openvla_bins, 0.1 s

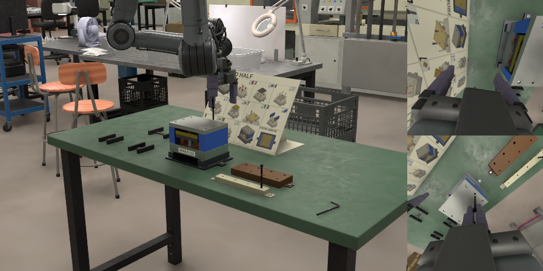R 30 -143 1769, 2 96 29, 22 28 -94, 9. L 71 -123 1978, 2 96 29, -78 20 -60, 94. Base. Camera 622, -2 -96 -29

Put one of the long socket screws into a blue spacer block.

128 130 129 128 128 128 1 128 128 128 128 128 128 254 128 128 128
